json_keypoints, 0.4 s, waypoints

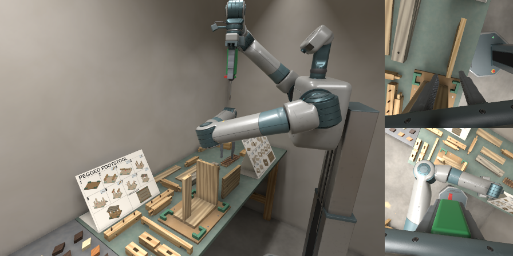R 420 112 749, 0 1 -100, -2 -100 -1, 42. L 440 -101 266, -1 0 -100, -100 -3 1, 50. Base. Camera 305 1106 823, 27 -91 -31, -96 -28 1
{"right": {"points": [419.0, 111.4, 868.6, 420.3, 143.2, 748.8, 418.9, 81.4, 748.3]}, "left": {"points": [440.8, -101.8, 385.8, 405.1, -102.5, 266.0, 475.1, -100.4, 265.6]}, "base": [0.0, 0.0, 0.000]}

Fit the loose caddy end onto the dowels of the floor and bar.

{"right": {"points": [418.7, 110.0, 869.5, 419.8, 136.8, 749.7, 418.7, 85.3, 749.2]}, "left": {"points": [390.9, -198.4, 304.9, 358.1, -185.9, 184.9, 423.5, -211.0, 184.9]}, "base": [0.0, -0.1, 0.000]}
